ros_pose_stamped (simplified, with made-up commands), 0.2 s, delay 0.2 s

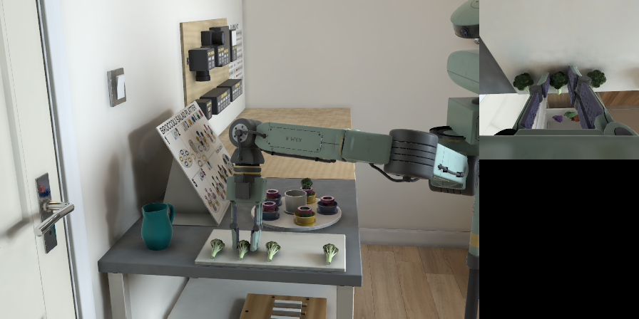R 744 210 35, 4 26 -96, -99 16 0, 31. Base. Camera 647 1368 545, 9 -96 -26, -100 -8 -3
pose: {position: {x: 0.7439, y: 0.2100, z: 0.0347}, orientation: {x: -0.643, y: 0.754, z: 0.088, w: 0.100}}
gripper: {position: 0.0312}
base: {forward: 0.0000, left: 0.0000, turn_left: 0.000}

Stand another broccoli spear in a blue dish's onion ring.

pose: {position: {x: 0.7420, y: 0.2022, z: 0.0710}, orientation: {x: -0.669, y: 0.739, z: 0.051, w: 0.056}}
gripper: {position: 0.0214}
